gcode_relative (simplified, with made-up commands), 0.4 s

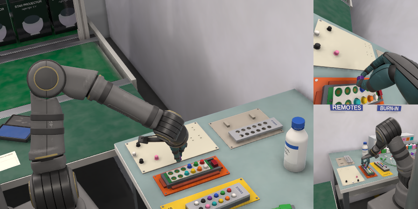R 433 30 55, 1 2 -100, 77 64 2, 2, tips 13 29 105, 13 50 105, 5 37 61. Base. Camera -159 -921 965, 41 73 -55, 84 -53 -8

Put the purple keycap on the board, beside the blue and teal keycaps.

G91 G1 X0.2 Y-4.8 Z-2.8 A0.0 B0.0 C0.0 S0.0
